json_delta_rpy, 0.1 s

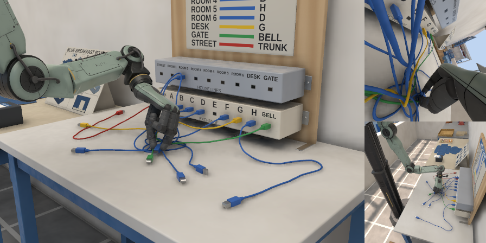R 453 -242 26, -42 -2 -91, -6 -100 5, 0, tips 19 42 148, 22 71 150, 8 53 80, -14 50 72. Base. Camera -422 -690 366, 88 38 -27, 39 -92 -2

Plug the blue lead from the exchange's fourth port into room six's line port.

{"arm": {"position": {"x": -1.3, "y": -0.7, "z": 6.5}}}
